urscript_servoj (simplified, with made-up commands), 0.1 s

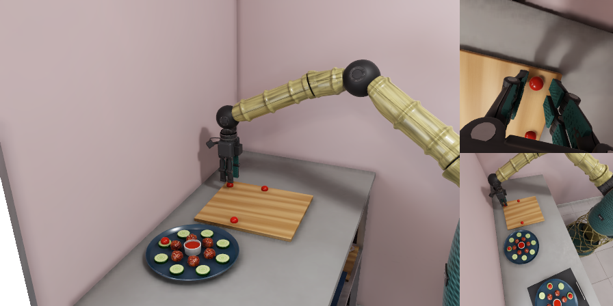R joints 125 26 15 65 -30 -65 7, 920 -445 861, -1 0 -100, -10 -99 0, 37. Torso joints 480. Base. Camera 383 1049 1659, 31 -86 -41, -94 -33 -1
servoj([2.1853, 0.4488, 0.2602, 1.1291, -0.5242, -1.1352, 0.1296])
rq_move(171)
set_torso([0.480])
set_base([0.000, 0.000, 0.0000])

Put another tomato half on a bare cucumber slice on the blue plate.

servoj([2.1681, 0.4492, 0.2565, 1.1355, -0.5241, -1.1090, 0.1303])
rq_move(165)
set_base([0.000, 0.000, 0.0001])
